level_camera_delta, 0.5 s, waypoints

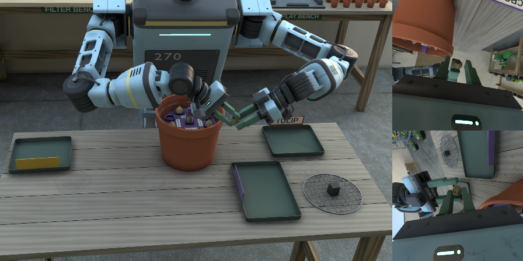R 152 792 1194, 76 65 7, -64 76 -7, 21. L 171 801 1194, -82 56 -11, 13 0 -99, 35. Base. Camera 1780, 3 58 82, 100 -5 0

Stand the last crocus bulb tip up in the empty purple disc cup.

R424489543527532530499 L636492477509496463511 B500500500
